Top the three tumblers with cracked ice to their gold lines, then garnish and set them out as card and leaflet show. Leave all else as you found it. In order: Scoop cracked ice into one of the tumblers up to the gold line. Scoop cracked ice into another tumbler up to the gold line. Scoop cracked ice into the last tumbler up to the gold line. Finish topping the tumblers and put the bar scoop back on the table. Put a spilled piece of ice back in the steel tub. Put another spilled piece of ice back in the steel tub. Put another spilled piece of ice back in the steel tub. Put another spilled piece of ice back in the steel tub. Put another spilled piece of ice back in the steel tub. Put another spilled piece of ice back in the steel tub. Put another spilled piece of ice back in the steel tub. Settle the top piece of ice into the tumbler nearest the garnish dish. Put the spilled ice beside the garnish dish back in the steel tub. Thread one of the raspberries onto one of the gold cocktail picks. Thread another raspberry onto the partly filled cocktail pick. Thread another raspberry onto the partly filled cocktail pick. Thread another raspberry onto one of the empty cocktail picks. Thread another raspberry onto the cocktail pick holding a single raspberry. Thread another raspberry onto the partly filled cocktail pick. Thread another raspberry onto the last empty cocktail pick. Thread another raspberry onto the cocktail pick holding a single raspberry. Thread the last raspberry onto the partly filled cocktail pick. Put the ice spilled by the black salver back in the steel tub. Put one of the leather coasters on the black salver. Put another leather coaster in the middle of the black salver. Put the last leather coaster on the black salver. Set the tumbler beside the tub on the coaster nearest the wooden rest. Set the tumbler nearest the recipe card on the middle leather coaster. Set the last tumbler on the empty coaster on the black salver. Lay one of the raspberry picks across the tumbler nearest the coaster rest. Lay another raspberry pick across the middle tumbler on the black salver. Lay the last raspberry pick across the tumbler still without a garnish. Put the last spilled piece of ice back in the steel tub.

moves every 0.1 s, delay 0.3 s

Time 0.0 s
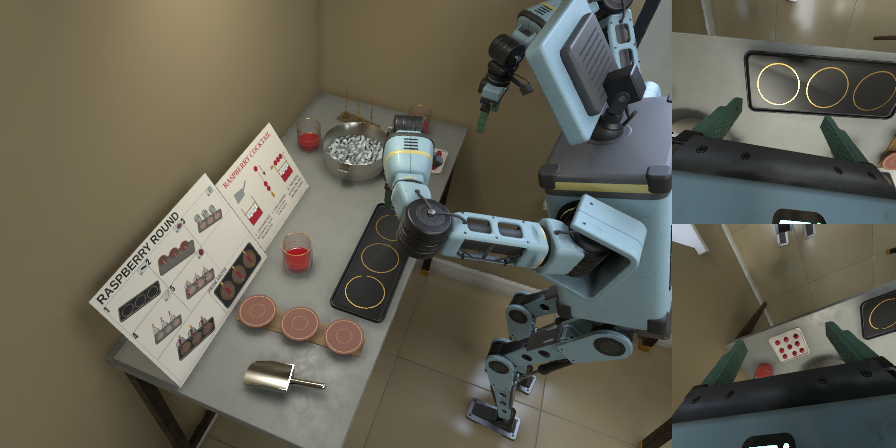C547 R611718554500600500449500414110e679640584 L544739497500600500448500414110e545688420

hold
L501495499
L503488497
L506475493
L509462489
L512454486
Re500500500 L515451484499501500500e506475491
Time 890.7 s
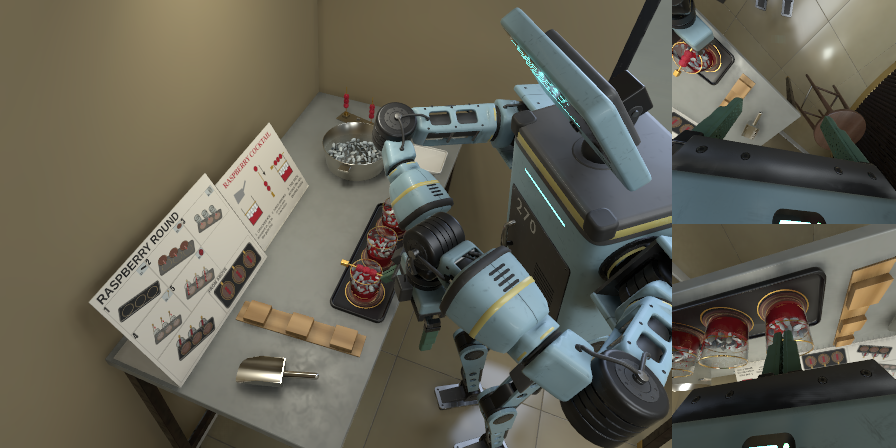C547 R532754437449583522460500408002e534678492 L537698373500600500520500402110e589655318

hold
hold
R500500500500500500500
hold
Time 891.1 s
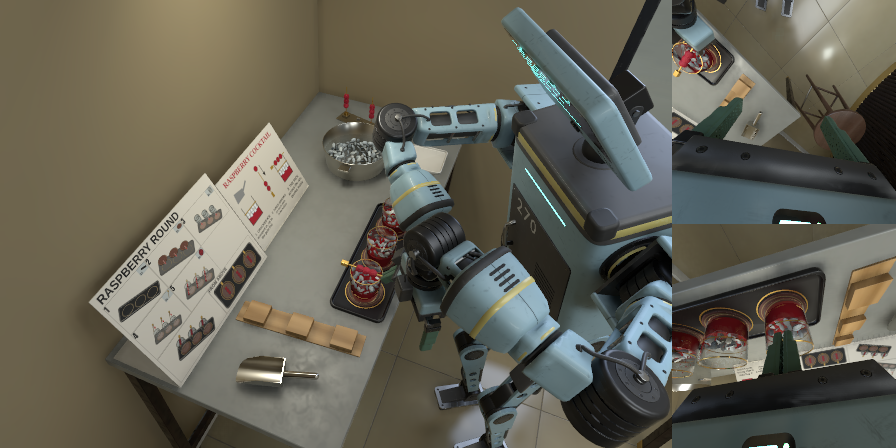C547 R532754437448583522460499408002e535679491 L537699373500600500520500402110e589655318

hold
R499500500
R499500500500500500518
hold
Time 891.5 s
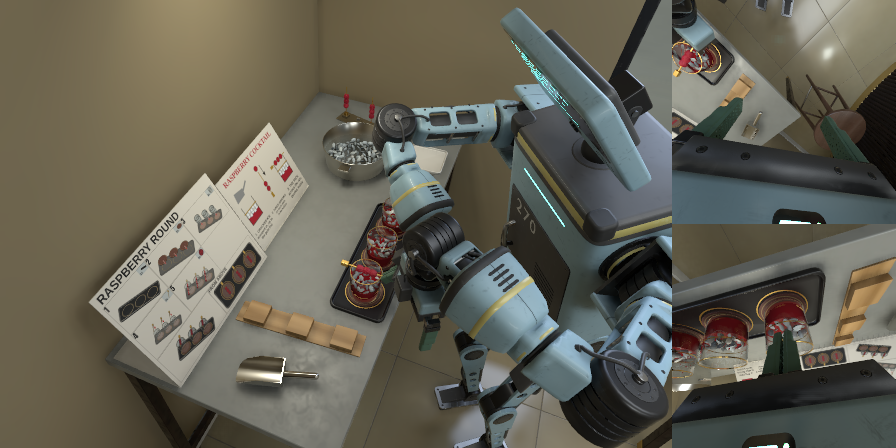C547 R532754437448583522460499408002e534679491 L537699373500600500520500402110e589655318

hold
hold
hold
hold
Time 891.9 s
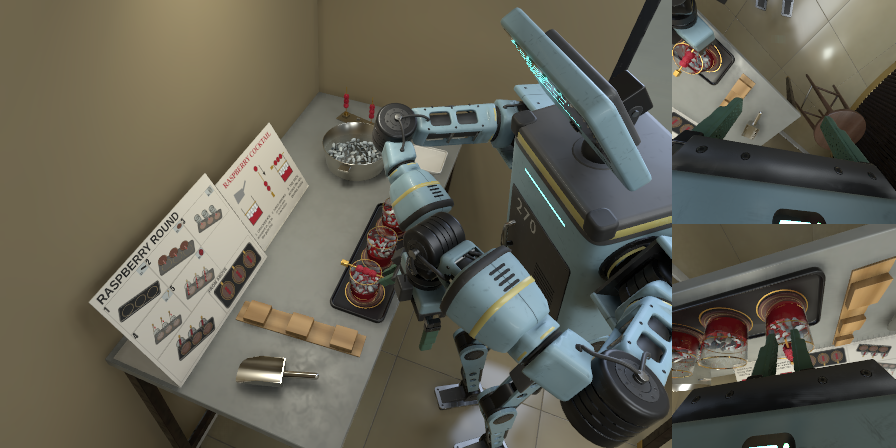C547 R532754437448583522460499408019e535679491 L537698373500600500520500402110e589655318

hold
hold
hold
hold
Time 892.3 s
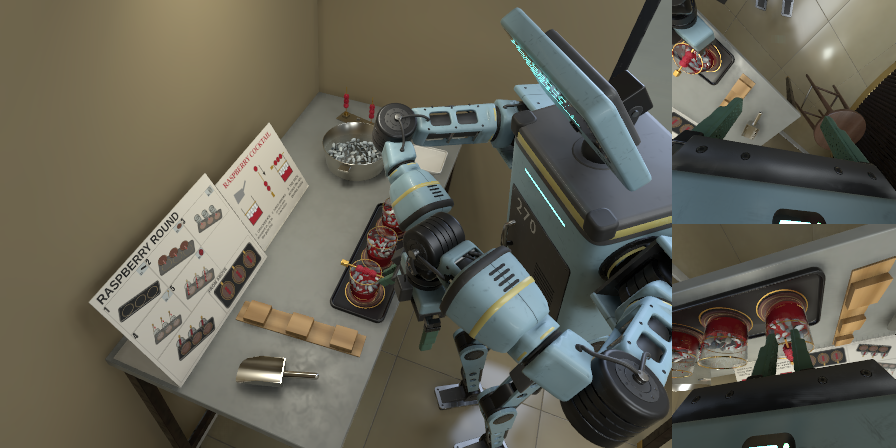C547 R532754437448583522460499408020e534679491 L537698373500600500520500402110e589655318

hold
hold
hold
R502498500500500499500
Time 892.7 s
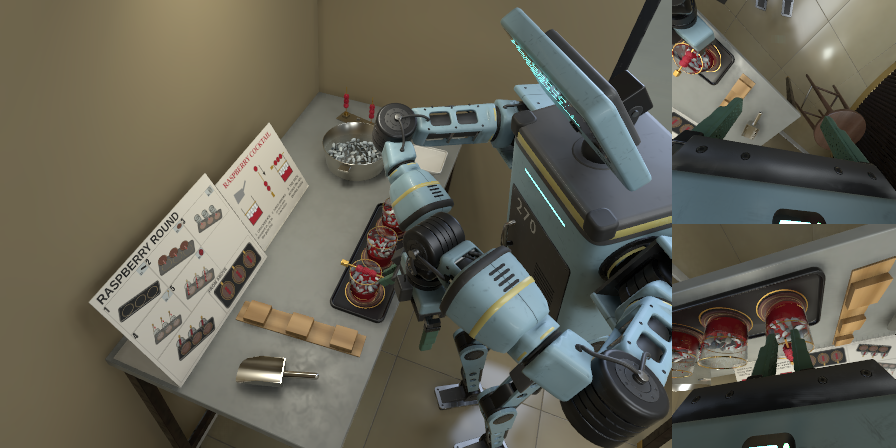C547 R532754437448583522460499408020e535679491 L537698373500600500520500402110e589655318

R504495500
R506489501500501499500
R507485504499504498500
R505487512497508496500
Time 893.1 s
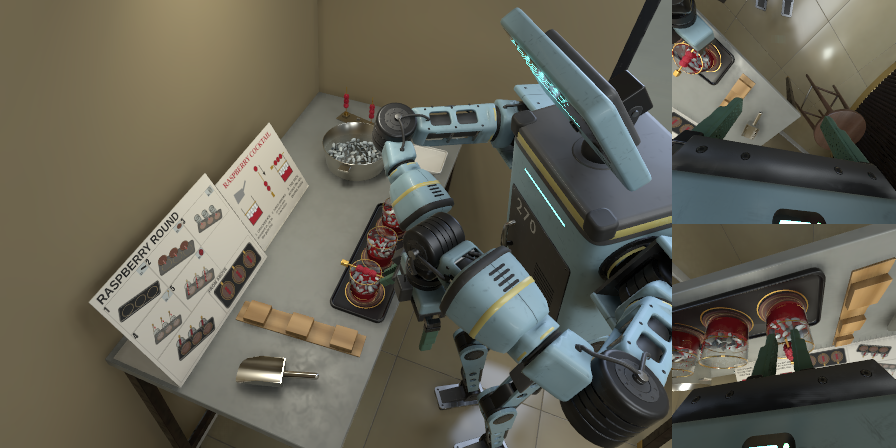C547 R532754437449583522460500408020e534678491 L537698373500600500520500402110e589655318

R504493521496511494500
R502497528495514493500
R501499531494515493500
R501499531493516493500
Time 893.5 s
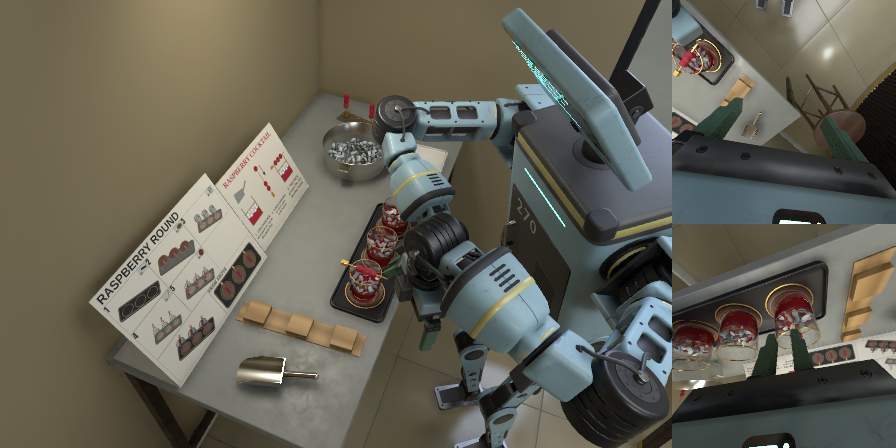C547 R535748441455586523452499412020e534676495 L537698373500600500520500402110e589655318

R502499530493516493500
R502500530493516493500
R501500529492516494500
R500499529491516494500
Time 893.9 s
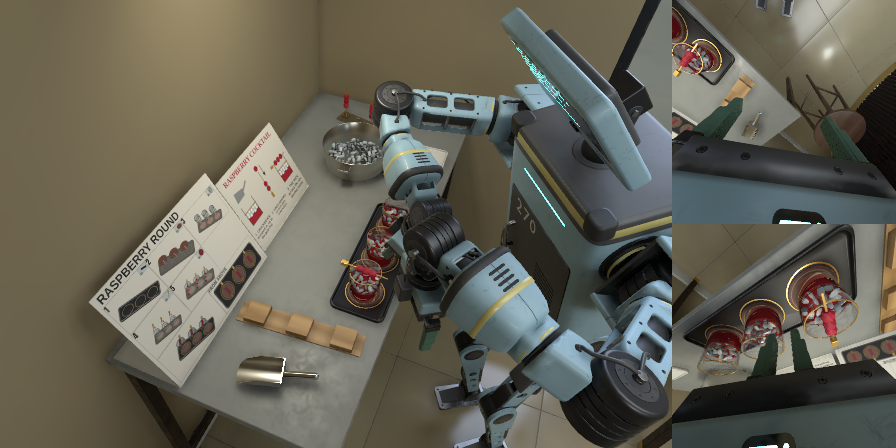C547 R535747454470592524433497426020e535677511 L537698373500600500520500402110e589655318

R500498529491515494500
R501498528491515495500
R501499528491515496500
R500499528491516496500
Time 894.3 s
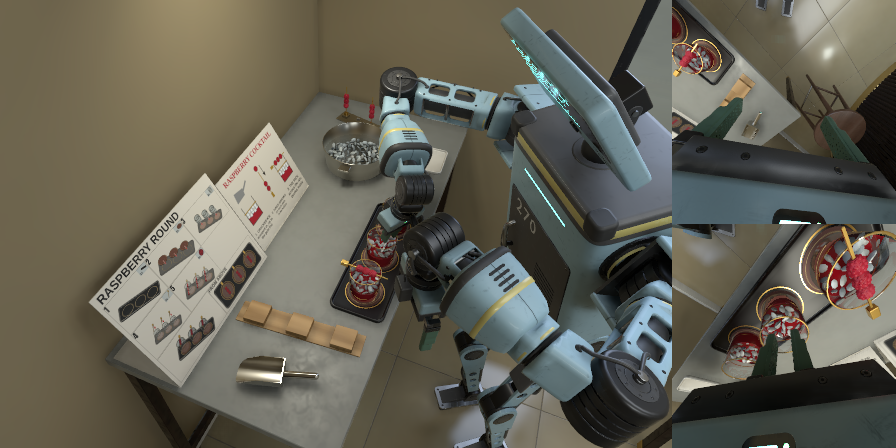C547 R535747467484597517417496445020e540678531 L537698373500600500520500402110e589655318

R499498527490516497500
R499498527489515498500
R499498527489515498500
R499498527490515498500
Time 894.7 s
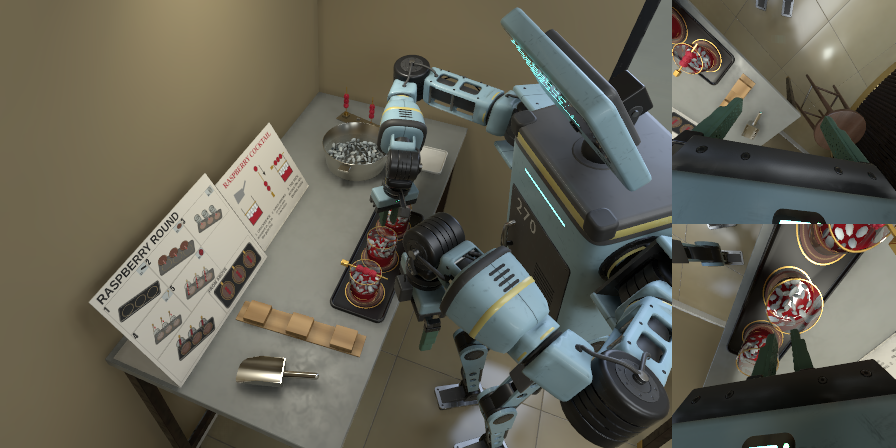C547 R535746478493599507407496464020e551680550 L537698373500600500520500402110e589655318

R498498527490515499500
R498498527489515500500
R498497526489515500500
R497497526489515501500
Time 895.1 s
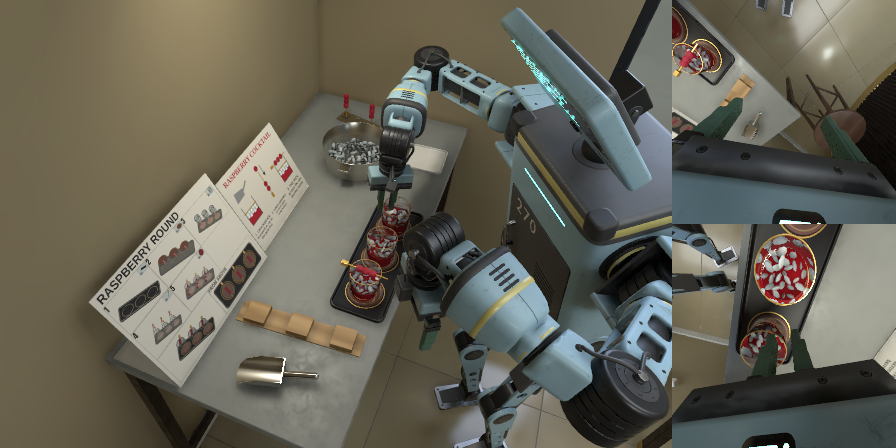C547 R535745492496599491401495490020e566681565 L537698373500600500520500402110e589655318

R496497527489515502500
R497497527489515502500
R497497527489515502500
R496497527489515503500
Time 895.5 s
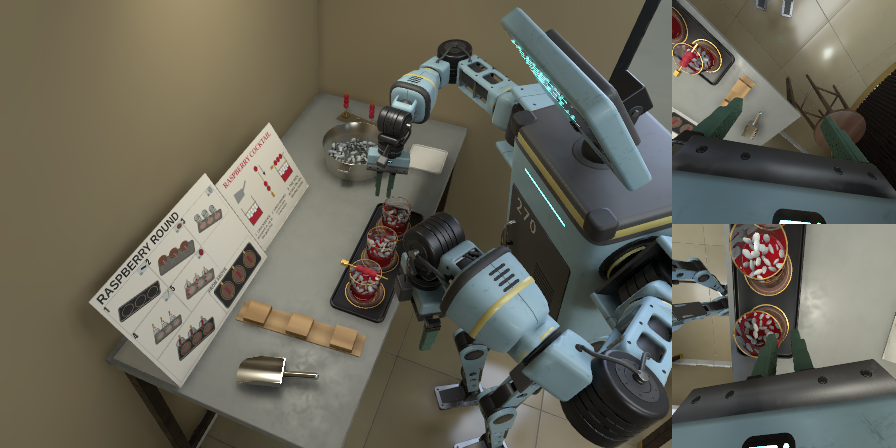C547 R534744503492597478401494511020e584682576 L537698373500600500520500402110e589655318

R496497527489515504500e538502507
R496497528490515504500
R496496528490515504500
R496496528490515504500
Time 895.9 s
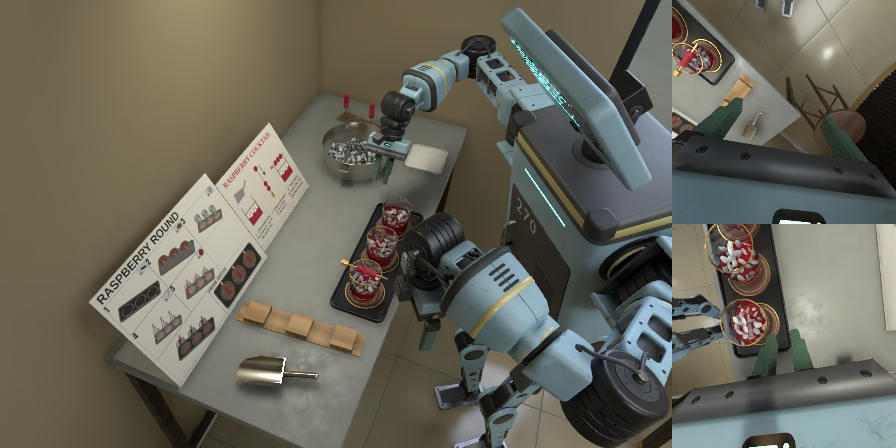C547 R532742517480591463408495538020e602681582 L537698373500600500520500402110e589655318

R496496528491515505500
R496497529491515506500e532505499
R497497529491516507500
R497497530492516507500
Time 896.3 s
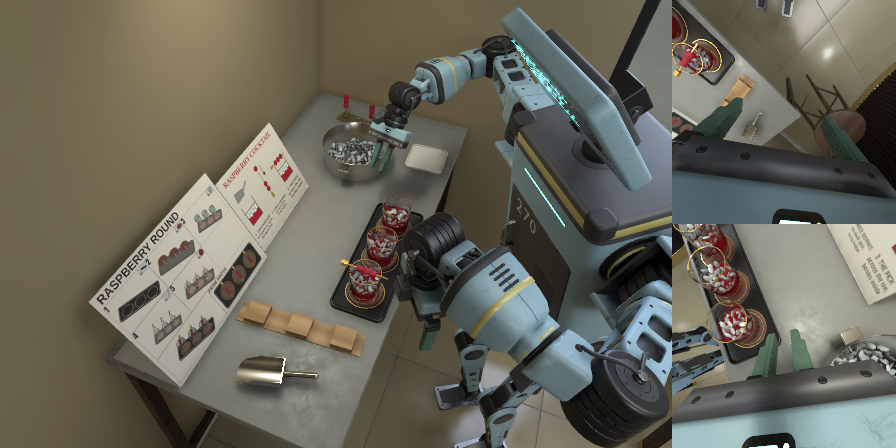C547 R530741529465583456419496559020e617682583 L537698373500600500520500402110e589655318

R498498530492515506500
R498497530492516507500
R500498531493516507500e525509493
R501499532494516507500e524512492
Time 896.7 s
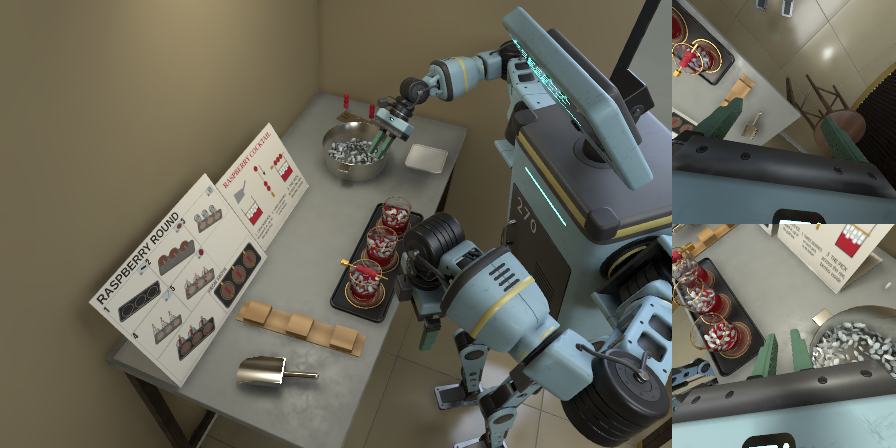C547 R529739542447573457436498576020e630684582 L537699373500600500520500402110e590655318

R502501532495516507500
R503500532496517508500
R504502533496517508500
R504503533497516508500
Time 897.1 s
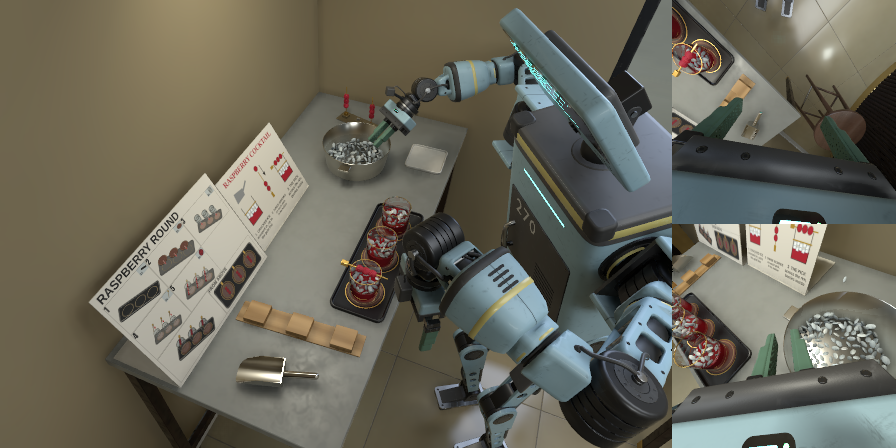C547 R529738556430562465456501590020e641688579 L537699373500600500520500402110e589655318

R504502533497517508500
R504503533498517508500e512501495
R505503534499517508500
R505503535500517508500
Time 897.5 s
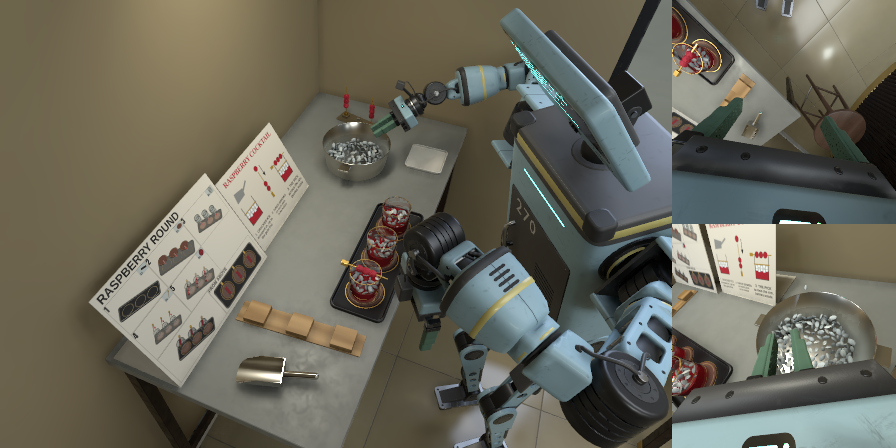C547 R531739571416551482480502598020e650690576 L537698373500600500520500402110e589655318

R506504534501517507500e484460509
R505503533501517508500e483470508
R506503535502517508500
R507503535503517508500
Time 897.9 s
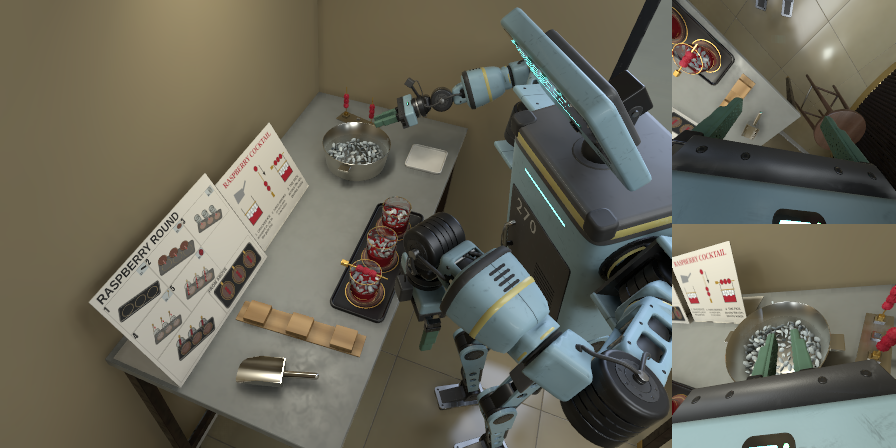C547 R533740586408539504505503600020e652686575 L537698373500600500520500402110e589655318

R507503535504517508500
R507503534504517508500
R506503533504517508500
R507502532505516507500
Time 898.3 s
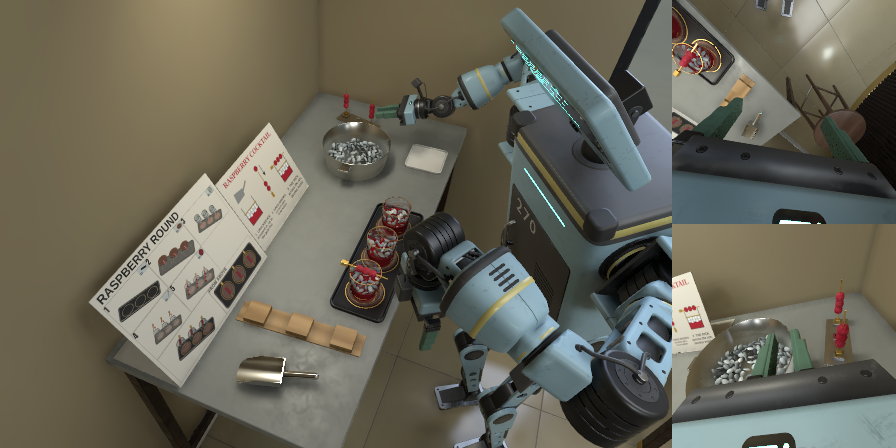C547 R535741599408529525527502596020e646679578 L537698373500600500520500402110e589655318

R507502529505515506500e490512503
R505502521504511504500e493511502
R502501513503507503500
R502500507
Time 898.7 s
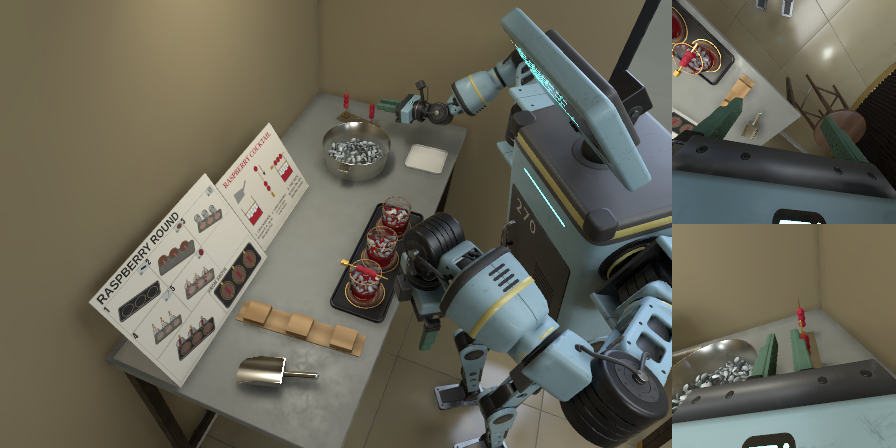C547 R539742615415514551552501585020e642683579 L537698373500600500520500402110e589655318

hold
R500500500500501500500
hold
hold
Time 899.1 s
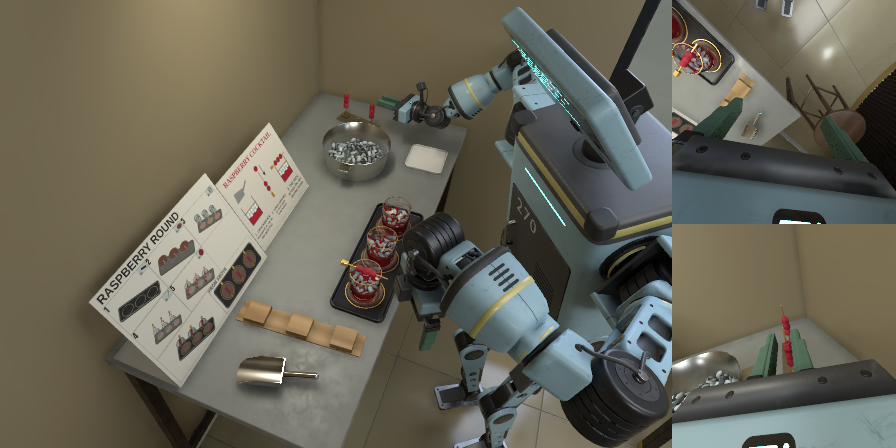C547 R540742621420509559559500580020e639686580 L537699373500600500520500402110e590655318

R496502502
R492503504500499500500
R488504506
R486504508
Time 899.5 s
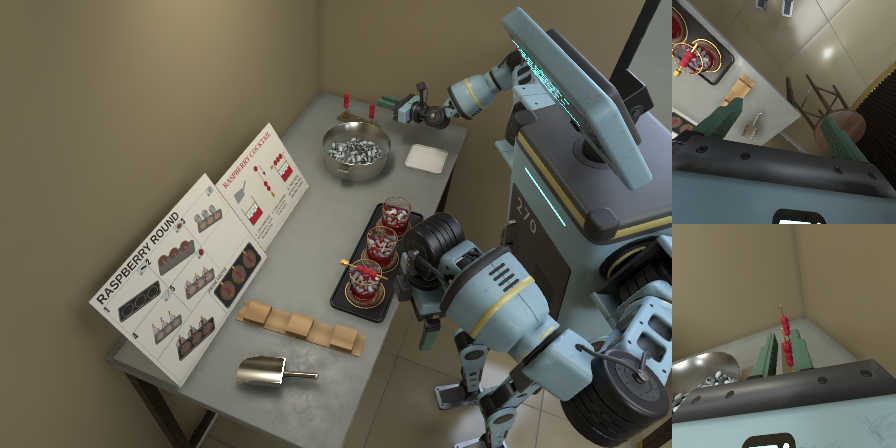C547 R540742620420508560560500580020e639686580 L537698373500600500520500402110e590655318

R487503508
R490501507
R493500506
R494500504
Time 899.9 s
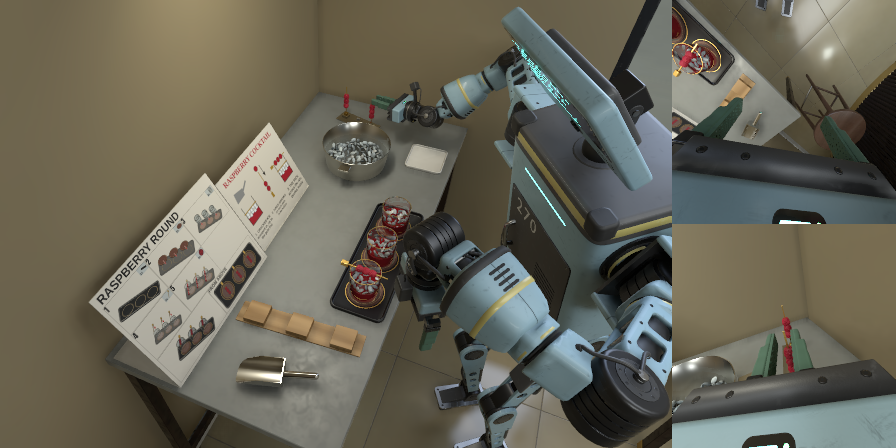C547 R534744624420508559559500581020e634687581 L537698373500600500520500402110e590655318

R497501502
hold
hold
R500500500500499500480
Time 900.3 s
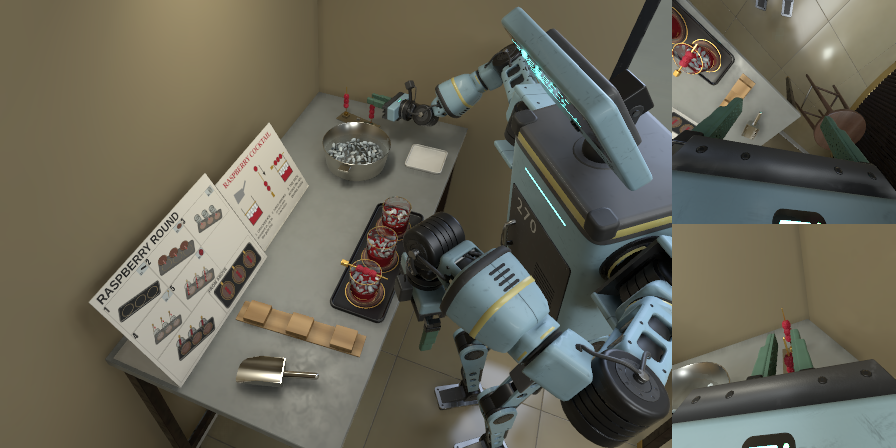C547 R531745626420508559559500580020e630687582 L537698373500600500520500402110e590655318

hold
R500500500500500500500
hold
R500500500
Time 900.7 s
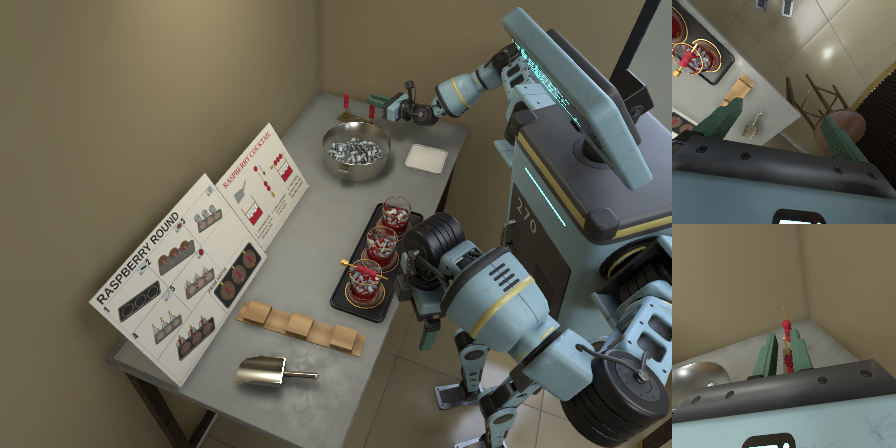C547 R531745626419509559559500581011e630687582 L537698373500600500520500402110e590655318

hold
hold
R500497500
R500494500
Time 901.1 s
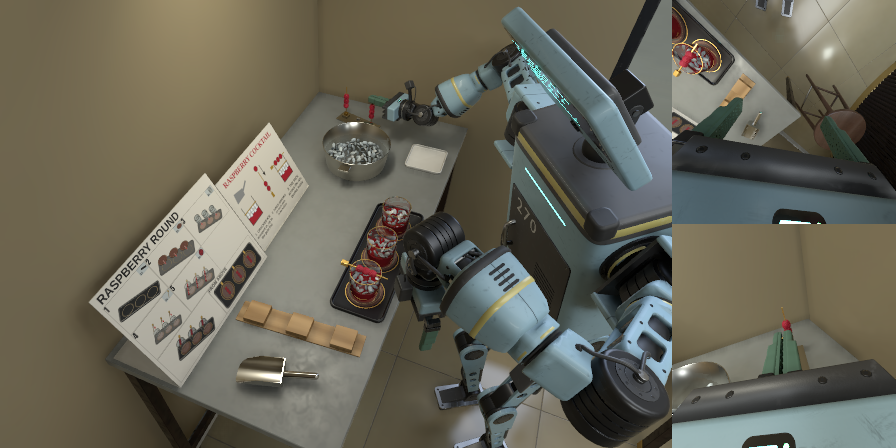C547 R531745626420509559559500581002e630687582 L537698373500600500520500402110e590655318

R500491500
R500489499
R500490499
R500493500e505501499
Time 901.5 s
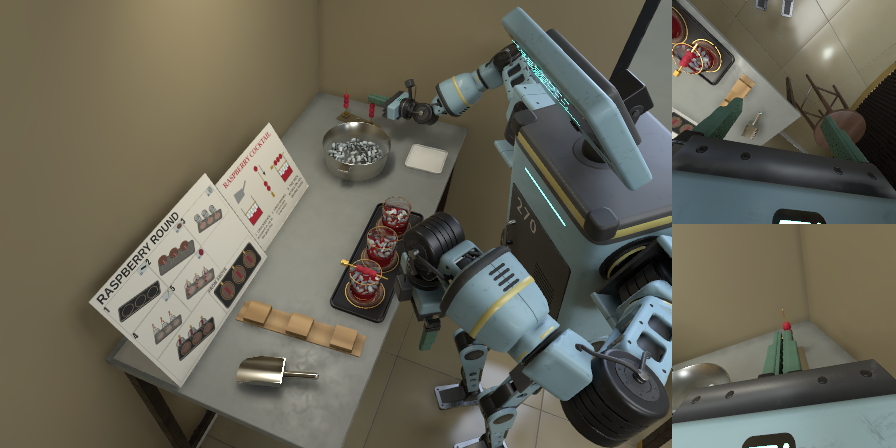C547 R531743626420509559559500581002e630687582 L537698373500600500520500402110e590655318

hold
hold
hold
R500495499499499500500
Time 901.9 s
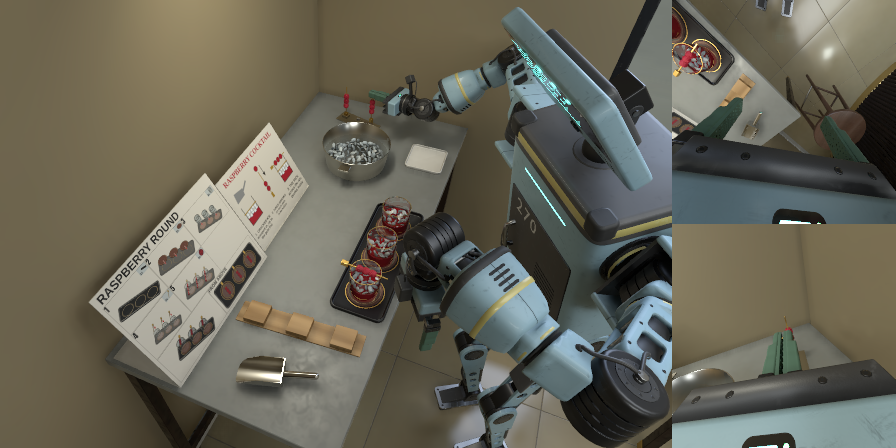C547 R531739626420509559559500581002e633686582 L537699373500600500520500402110e590655318

R500490497499497499500
R500485493498494497500
R500481488498490496500
R500479483497486495500
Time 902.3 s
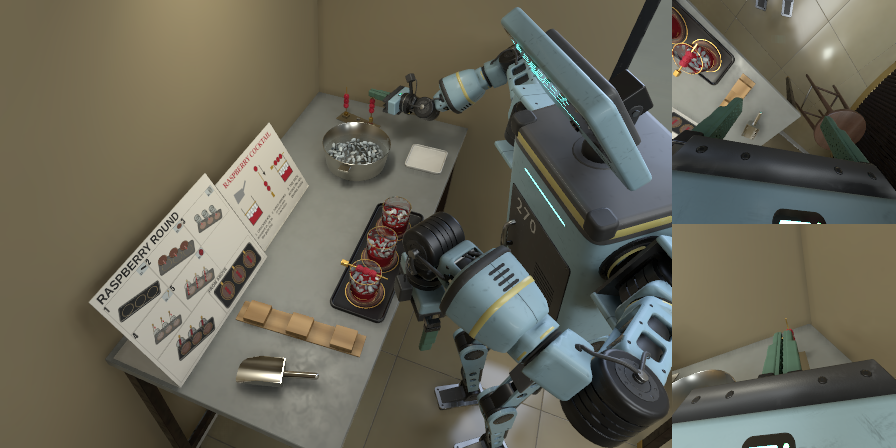C547 R531738625419509558558500581002e634686581 L537698373500600500520500402110e590655318

R499479480497483495500
R499480477497483494500
R499482475497483493500
R499484473498482493500
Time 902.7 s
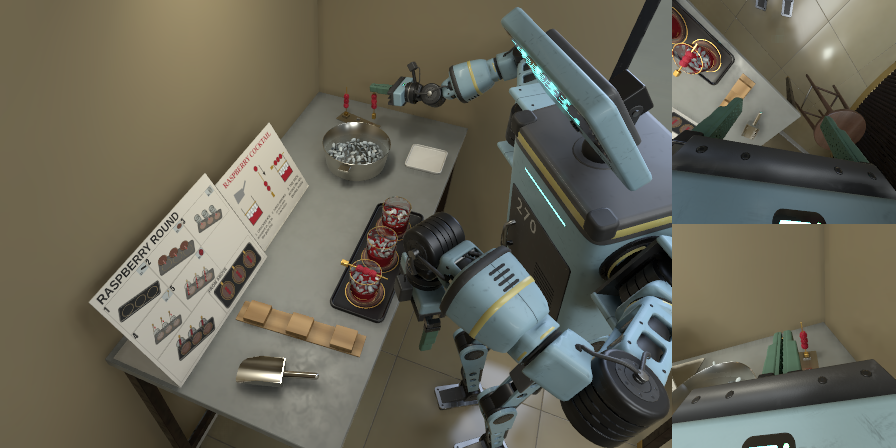C547 R531729619411517543544500590002e641681580 L537698373500600500520500402110e590655318

R500486472498483493500
R501488471499483493500
R501489469499482493500
R501491468500482493500
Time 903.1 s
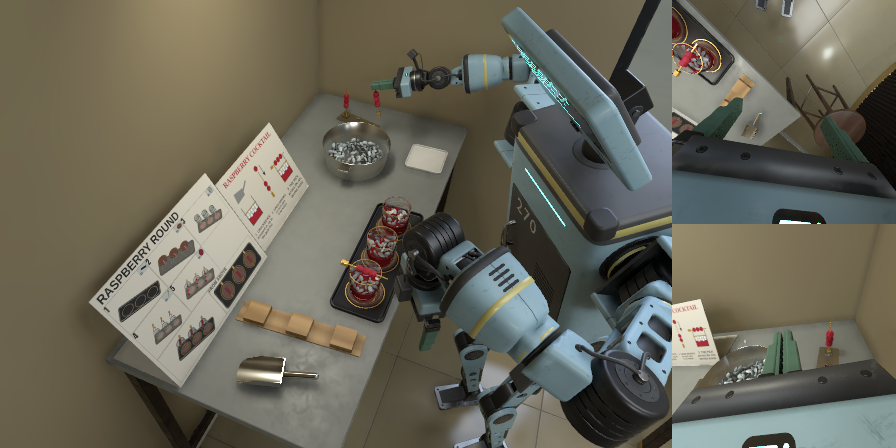C547 R531722609406528519519500598002e652686576 L537698373500600500520500402110e590655318

R501493468500482493500
R501495468501483493500
R502497468501483493500
R502498467502483493500
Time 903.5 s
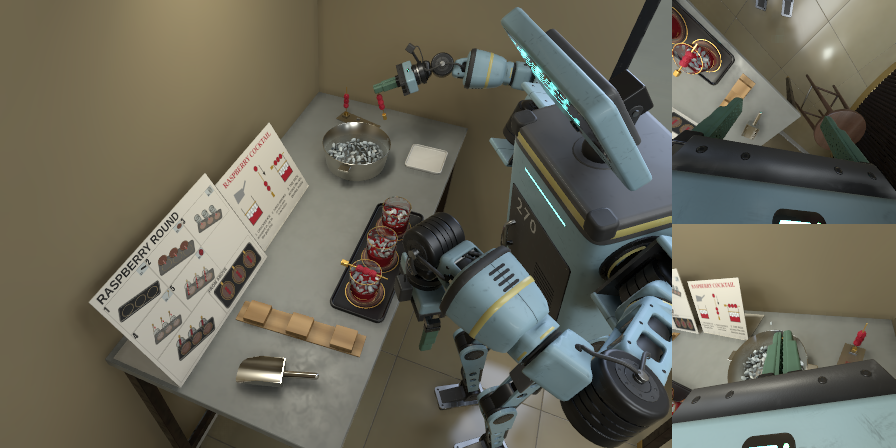C547 R531718595408539494493499600002e654696573 L537698373500600500520500402110e590655318

R502499467502483493500
R503501469502483493500
R504502469503483493500
R504502469504483493500e487495506
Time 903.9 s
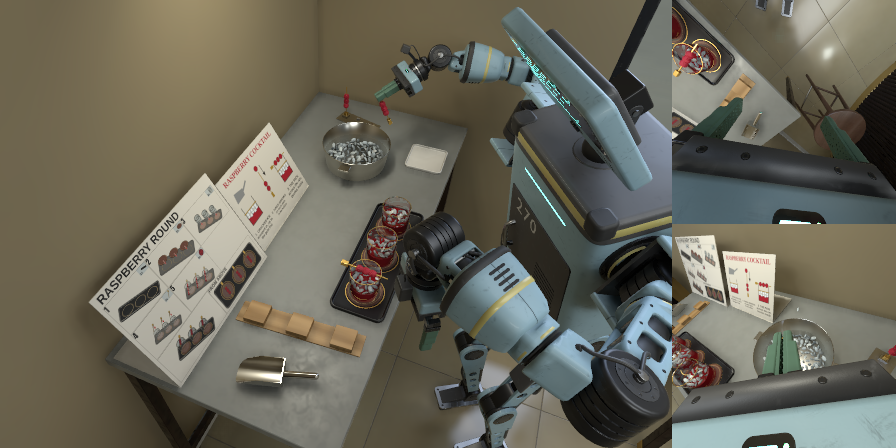C547 R532717581417549473468499595002e652694575 L537698373500600500520500402110e590655318

R503503469504483494500e485496506
R503504470504483494500e485495506
R504505470505483494500e484494506
R504505470506483495500e483493506
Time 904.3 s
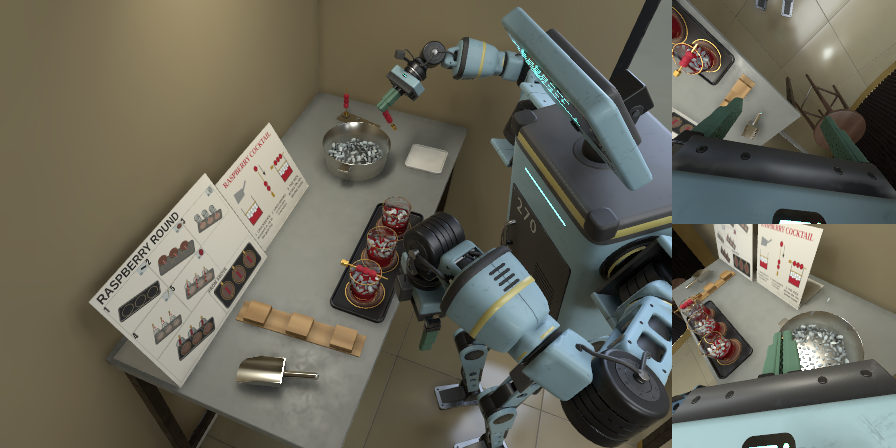C547 R534718569431558458448500585002e647691577 L537698373500600500520500402110e590655318

R504506470506484495500e482494505
R505506471506484495500
R505507471506483495500
R504506472506483496500
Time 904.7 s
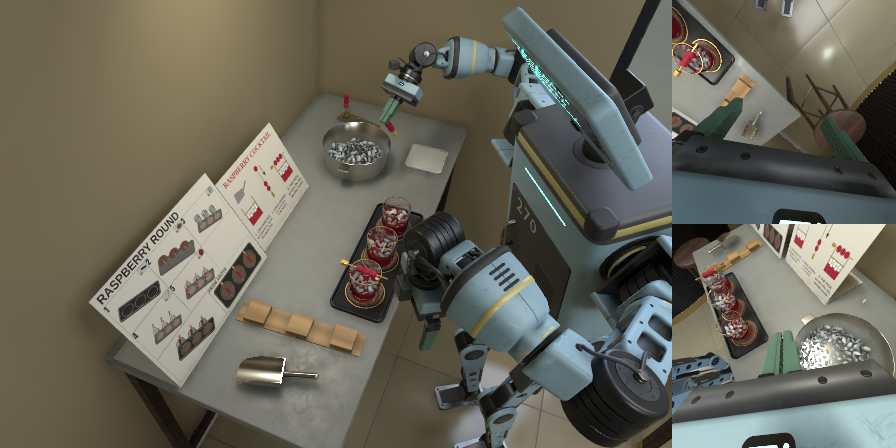C547 R535720554451568446425499567002e640688580 L537698373500600500520500402110e590655318

R504507472506483496500
R504507472507484497500
R505508472507484497500
R505508473507483498500
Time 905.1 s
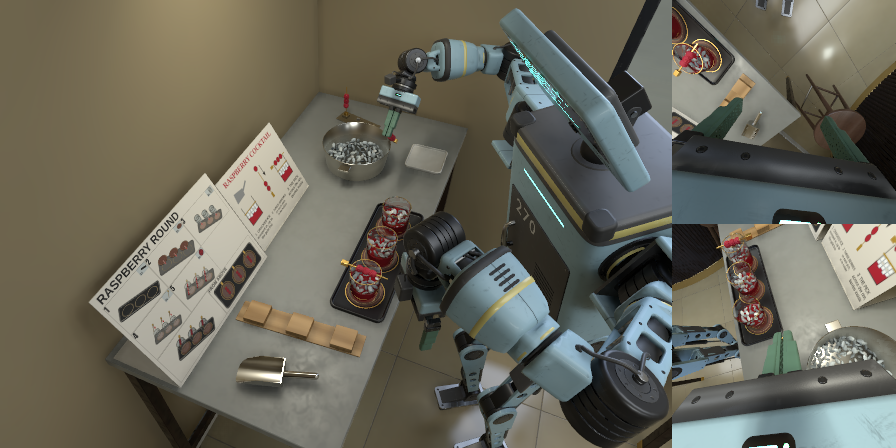C547 R537723541471576443411500545002e631685582 L537698373500600500520500402110e589655318

R504508474507483498500
R504508474507484498500
R504508473508484499500
R504508473508483500500
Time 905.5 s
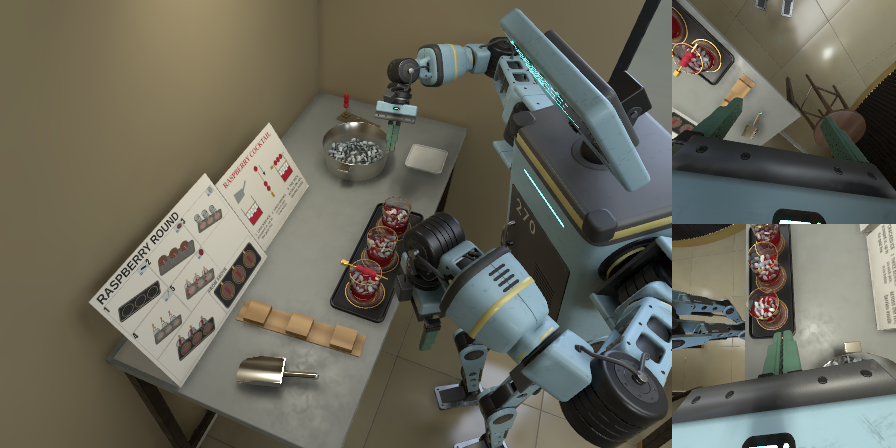C547 R539727528488583446402500521002e620683583 L537698373500600500520500402110e589655318

R504508474507483501500
R503508475507484501500
R503508475508484501500
R503508474508483502500
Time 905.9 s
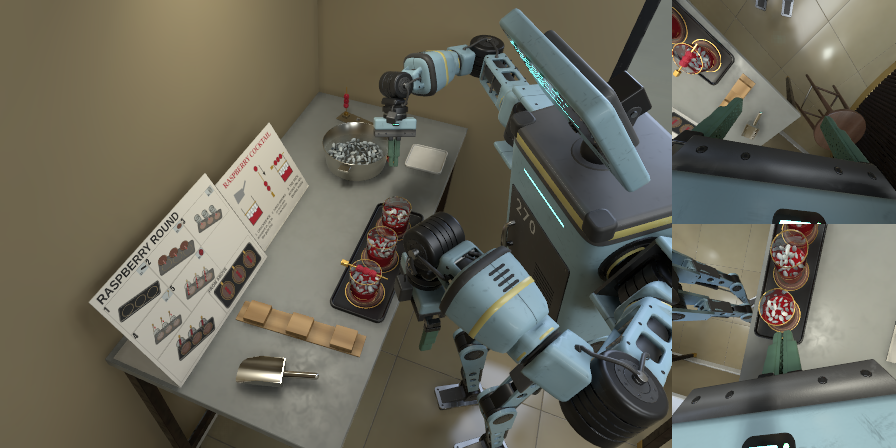C547 R541730517502589455400500495002e607681582 L537698373500600500520500402110e589655318

R504508474507483502500
R503508475507484502500e466497487
R503508475507484503500e465495484
R502507474507484504500
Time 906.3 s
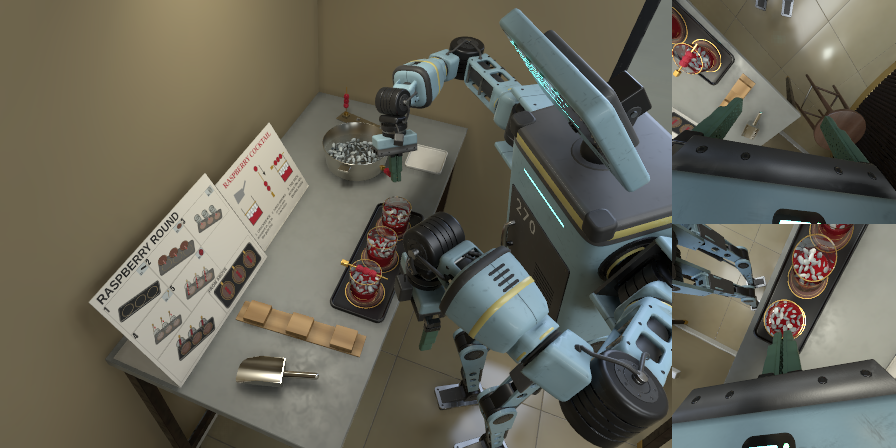C547 R542734506509593466404500473002e592681579 L537698373500600500520500402110e589655318

R502509474507484504500
R501507474506483504500
R502507475506483505500
R502508475506483505500
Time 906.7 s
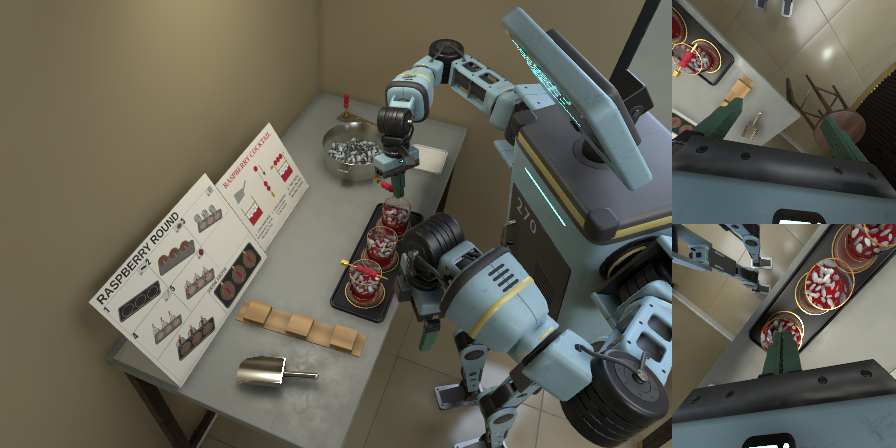C547 R544738493512597480415500447002e577680572 L537699373500600500520500402110e589655318

R502507474505484505500
R501507473505484506500
R501507473504483506500e473497470
R501507474504484506500
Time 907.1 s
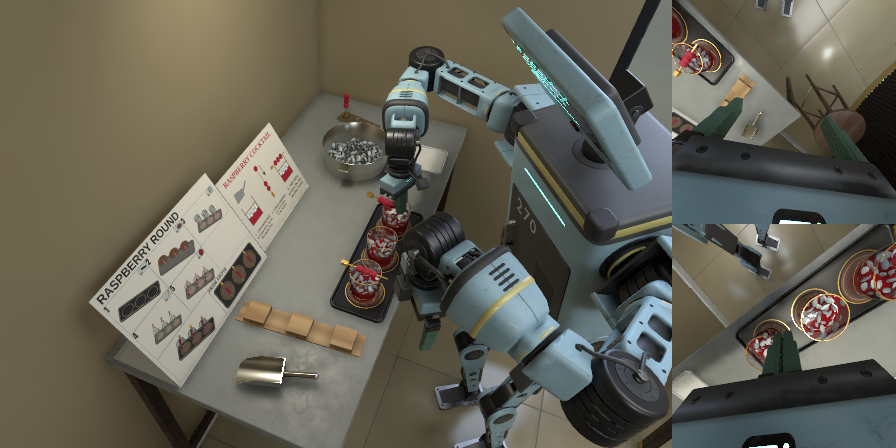C547 R545741482509599492432500427002e562680562 L537698373500600500520500402110e589655318

R501505476503486506500
R501504482502489505500
R501503489502493503500
R501502495501497501500
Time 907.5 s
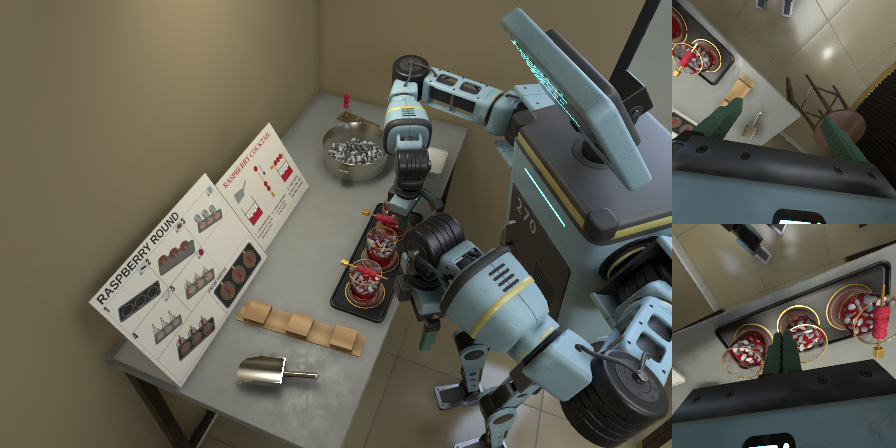C547 R545744470501600500452500412002e550679548 L537698373500600500520500402110e589655318

R500500499500499500500
hold
hold
R500506499500500501500
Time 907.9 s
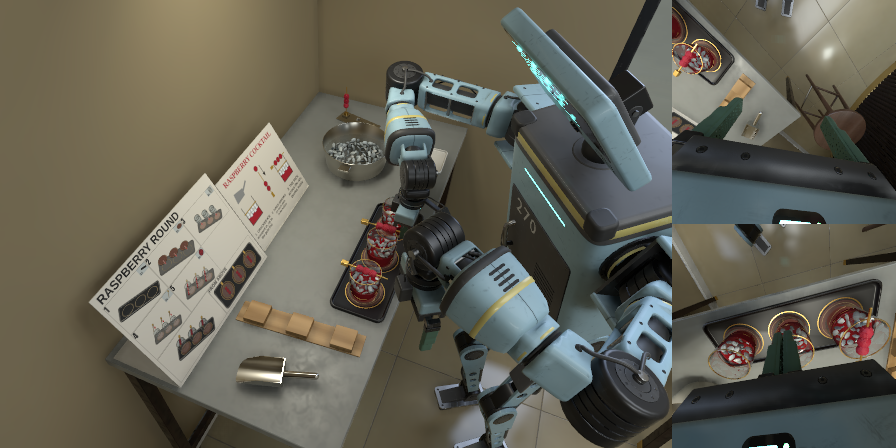C547 R546745465497600502460500408002e545680541 L537698373500600500520500402110e589655318

R500512499501500502500
R500515499501500502500
R499515499
R499513499
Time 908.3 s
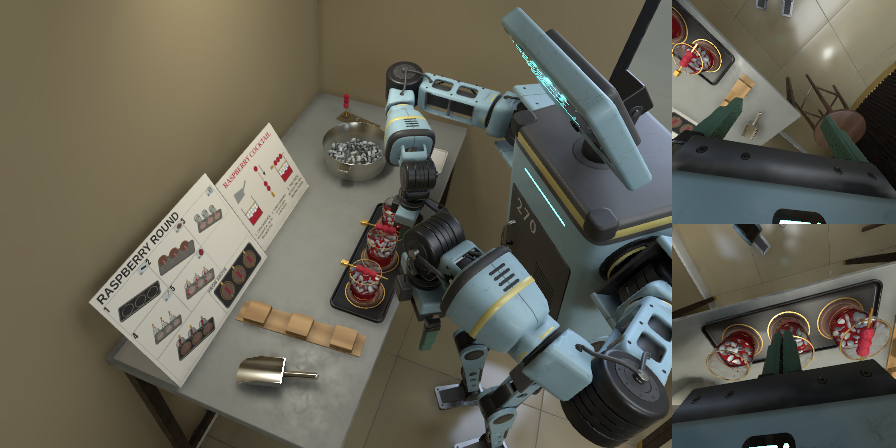C547 R546747465496600502460500408002e545680541 L537698373500600500520500402110e590655318

R500509500
R500505500
R500503500
hold
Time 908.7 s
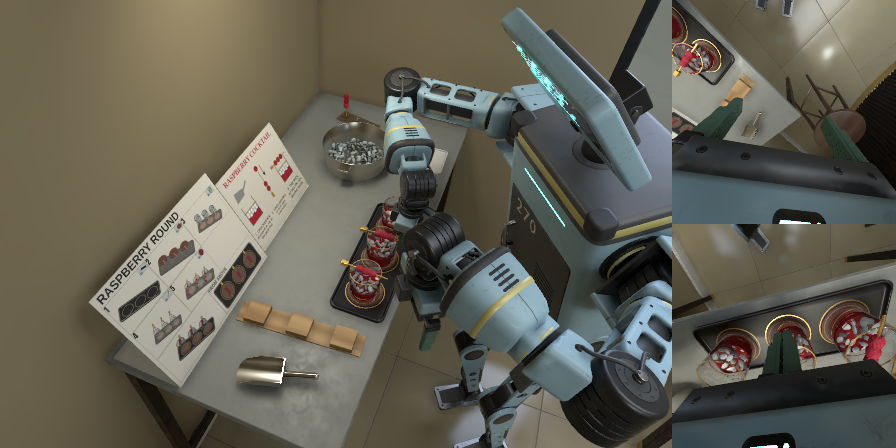C547 R545752465495600502460500408002e544684539 L537698373500600500520500402110e589655318

hold
R500500500
hold
R500500500500500500518
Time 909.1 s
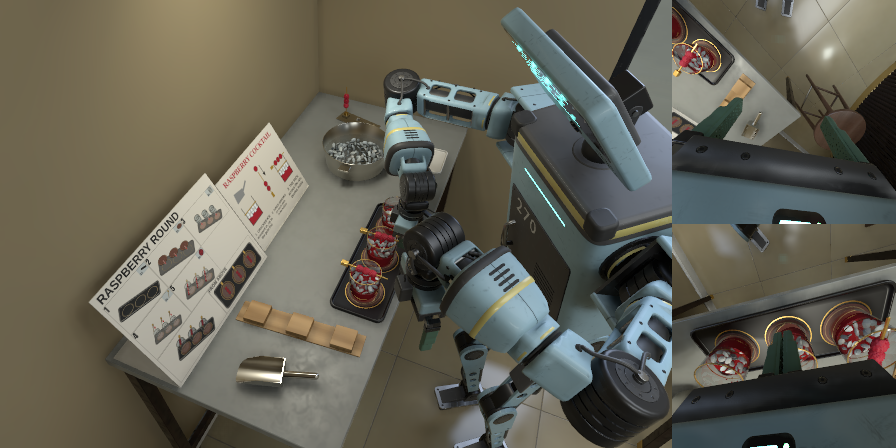C547 R545754465495600502460500408002e544684539 L537698373500600500520500402110e589655318

hold
hold
hold
hold
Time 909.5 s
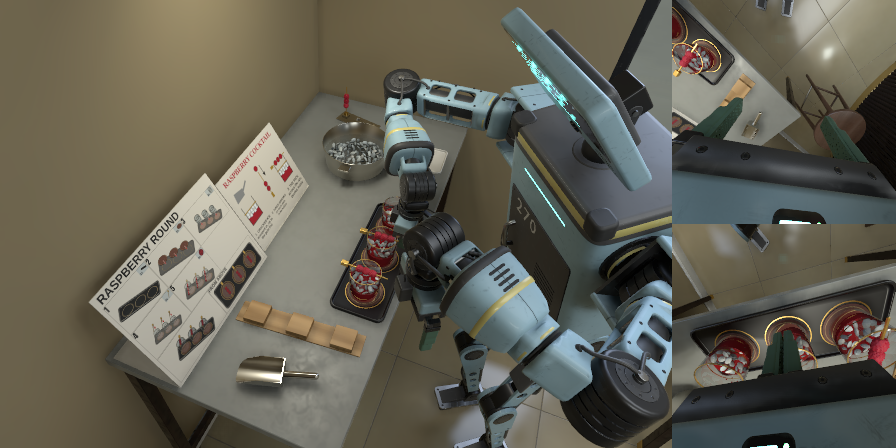C547 R545754465495600502460500408010e544684539 L537698373500600500520500402110e589655318

hold
hold
hold
hold
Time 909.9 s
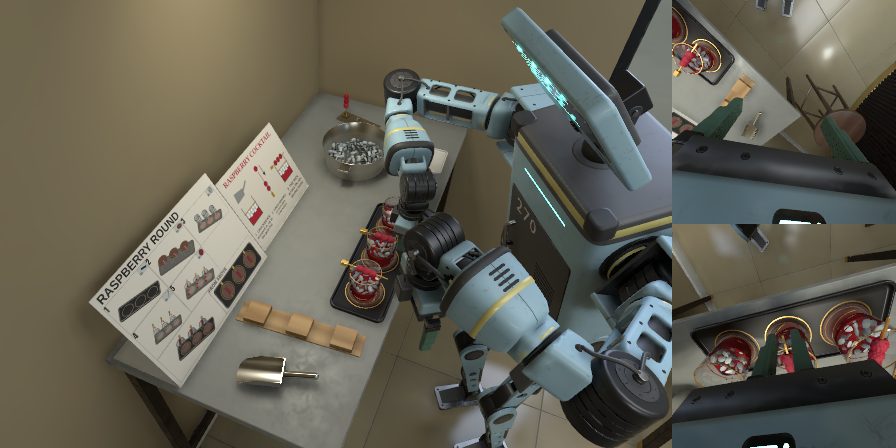C547 R545754465495600502460500408020e544685539 L537698373500600500520500402110e589655318

R501496500
R503492499
R503485497500499500500
R502477496500497500500
